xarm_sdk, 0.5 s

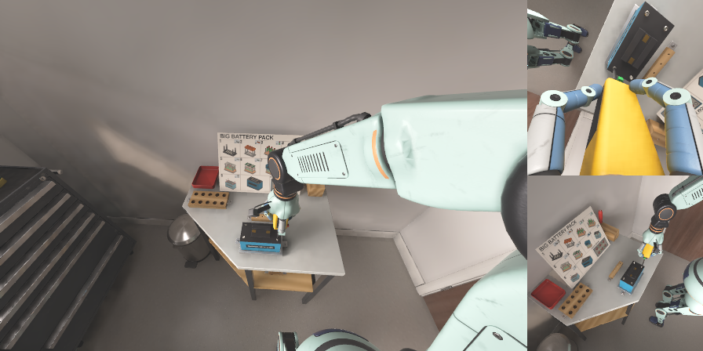R 338 180 233, 1 1 -100, 100 1 1, 40, tips 0 -26 145, 29 12 145, -23 14 145. Base. Camera 49 215 741, 69 5 -72, 7 -100 0
arm.set_servo_cartesian([337.8, 180.4, 232.5, 179.3, -0.3, 90.3])
arm.set_gripper_position(241)
arm.move_thumb(0.0, -26.2, 145.2)
arm.move_index(29.0, 12.2, 145.4)
arm.move_middle(-22.6, 14.3, 145.3)
base.move(0.0, 0.0, 0.0)

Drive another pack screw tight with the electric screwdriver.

arm.set_servo_cartesian([337.8, 180.3, 225.0, 179.4, -0.2, 90.3])
arm.set_gripper_position(152)
arm.move_thumb(0.0, -6.2, 136.6)
arm.move_index(-1.8, -1.1, 131.4)
arm.move_middle(3.6, -2.3, 130.3)
base.move(0.1, 0.0, 0.0)
